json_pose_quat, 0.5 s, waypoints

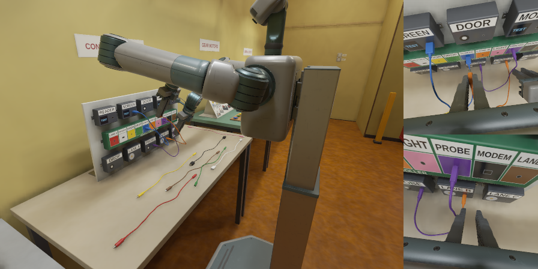R 632 -176 113, 51 0 -86, -1 -100 -1, 24. L 598 18 278, 50 1 -87, 1 -100 0, 10. Base. Camera -108 846 564, 45 -82 -35, -88 -48 1
{"right": {"position": [0.632, -0.176, 0.113], "rotation": [0.001, -0.965, 0.007, -0.262], "gripper": 0.024}, "left": {"position": [0.598, 0.018, 0.278], "rotation": [0.003, -0.967, -0.004, -0.256], "gripper": 0.010}, "base": [0.000, 0.000, 0.000]}

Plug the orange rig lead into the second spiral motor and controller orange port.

{"right": {"position": [0.556, -0.270, 0.124], "rotation": [-0.060, -0.943, 0.212, -0.250]}, "left": {"position": [0.633, -0.020, 0.262], "rotation": [0.003, -0.966, -0.004, -0.257], "gripper": 0.000}}
